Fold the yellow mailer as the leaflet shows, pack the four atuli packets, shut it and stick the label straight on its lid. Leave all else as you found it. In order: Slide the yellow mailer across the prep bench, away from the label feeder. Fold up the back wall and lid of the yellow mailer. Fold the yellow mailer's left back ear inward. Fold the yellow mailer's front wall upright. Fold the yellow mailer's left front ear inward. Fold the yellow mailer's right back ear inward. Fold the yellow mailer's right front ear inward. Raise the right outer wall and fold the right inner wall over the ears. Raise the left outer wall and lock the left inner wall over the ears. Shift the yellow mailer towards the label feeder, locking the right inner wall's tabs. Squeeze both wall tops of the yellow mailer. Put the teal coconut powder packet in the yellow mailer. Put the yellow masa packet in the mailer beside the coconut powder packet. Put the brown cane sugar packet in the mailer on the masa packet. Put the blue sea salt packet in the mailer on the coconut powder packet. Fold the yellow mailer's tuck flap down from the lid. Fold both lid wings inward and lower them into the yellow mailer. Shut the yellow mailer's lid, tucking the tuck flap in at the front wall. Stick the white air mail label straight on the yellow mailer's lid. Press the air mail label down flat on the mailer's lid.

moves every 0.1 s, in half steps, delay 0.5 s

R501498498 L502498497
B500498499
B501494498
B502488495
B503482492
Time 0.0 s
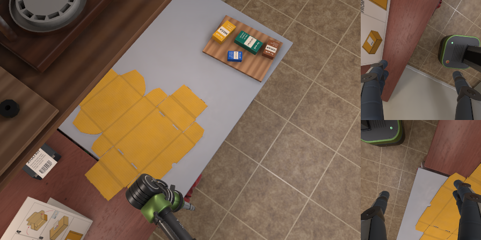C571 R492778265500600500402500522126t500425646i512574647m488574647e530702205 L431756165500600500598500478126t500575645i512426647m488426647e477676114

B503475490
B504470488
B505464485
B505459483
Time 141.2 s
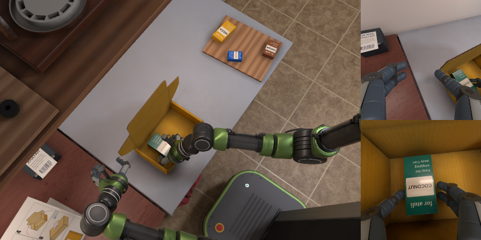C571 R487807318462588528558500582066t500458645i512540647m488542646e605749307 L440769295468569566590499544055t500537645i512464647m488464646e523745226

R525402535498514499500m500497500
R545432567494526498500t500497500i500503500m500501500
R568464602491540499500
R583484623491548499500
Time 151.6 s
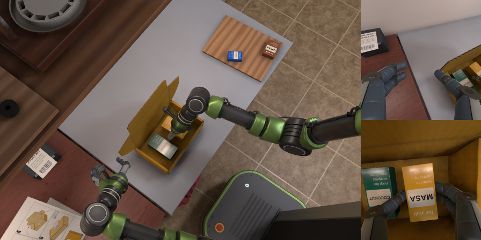C571 R496806339483598512556500583049t500467645i512532647m488533646e596747315 L440769295468569566590500544055t500537645i512464647m488464646e523745226

Rm500506501
Rm500506501
R503494499t500499501
R503458499
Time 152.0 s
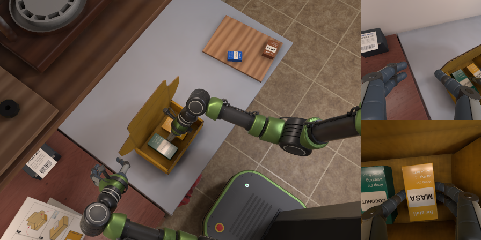C571 R496808339483598512556500583056t500463645i512536647m488536646e596747315 L440769295468569566590500544055t500537645i512464647m488464646e523745226

R502416501
R503384502m500498500
R512378507500504500500m500496500
R537402531500514500500
R568432557500526500500t500497500i500504500m500501500
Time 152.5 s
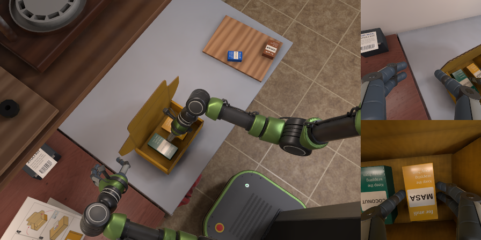C571 R496806339483598512556500583063t500460645i512538647m488542647e596747315 L440769295468569566590499544055t500537645i512464647m488464646e523745226

R596466584500538500500
R614484601500544500500
R625496610501548498500
R628500612501550498500
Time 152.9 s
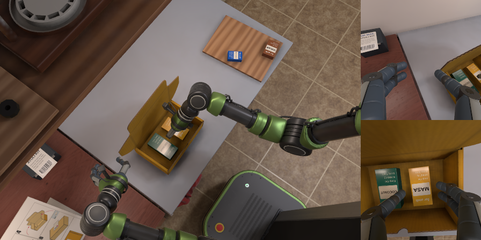C571 R497790340483598512557500582063t500460646i512538647m488541647e596747315 L440769295468569566590499544055t500537645i512464647m488464646e523745226

R630500613501552498500
R630500613501552498500
R630500613501552498500
R630502613501552498500
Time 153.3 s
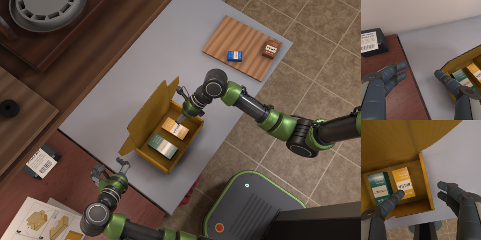C571 R512784353485598515573501569068t500457646i512542647m488542647e607749313 L440769295468569566590499544055t500537645i512464647m488464646e523745226

R630502613501552498500
R629502615501550498500
R629500615503550499500
R629500617503550499500
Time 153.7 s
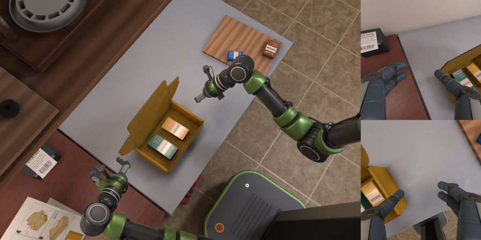C571 R533784372490598518589500545068t500457646i512542647m488542647e614750310 L440769295468569566590499544055t500537645i512464647m488464646e523745226

R630500616501552498500
R630500616501552498500
R629500615501552498500
R629500615501550498500
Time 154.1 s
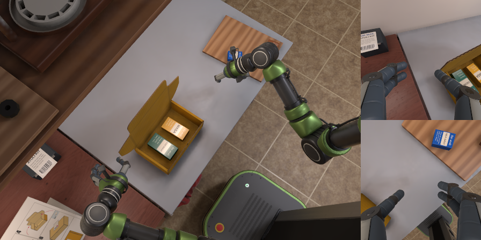C571 R554784390496598520598500518068t500457646i512542647m488542647e616750310 L440769295468569566590499544055t500537645i512464647m488464646e523745226

R624500611501550498500
R614500603501546498500
R587500576501534498500
R554500549501520498500
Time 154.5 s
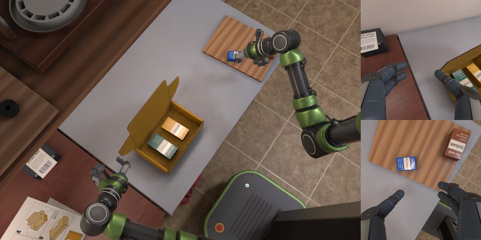C571 R575784409502598520599500489068t500457646i512542647m488542647e616750316 L440769295468569566590500544055t500537645i512464647m488464646e523745226

R527500522503510499500
hold
hold
hold
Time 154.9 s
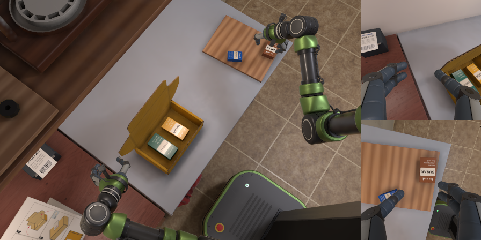C571 R594785427507598518593500463068t500457646i512542647m488542647e616748327 L440769295468569566590500544055t500537645i512464647m488464646e523745226

hold
R503532499500498500500m500499500
R508564498t500504500i500496500m500496500
R508590498500498500500t500505500i500495500m500495500
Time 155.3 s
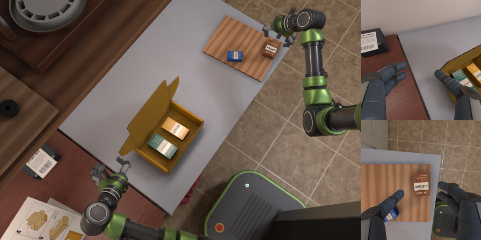C571 R599785431509598519590500457068t500457646i512542647m488542647e617748328 L440769295468569565590500544055t500537645i512464647m488464646e523745226

R507592497500498500500i500495500m500495500
R504580498t500505500i500495500m500495500
R502564497i500497500
R501540498i500497500
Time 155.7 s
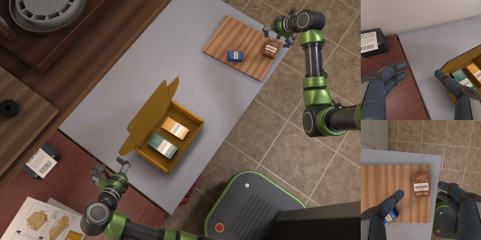C571 R600789431509598519590500457067t500457646i512542647m488541647e617748328 L440769295468569565590500544055t500537645i512464647m488464646e523745226

Rt500505499i500497500m500497499
Rt500501500i500499500m500499500
Ri500496500m500496500
Rt500499500i500495500m500495500
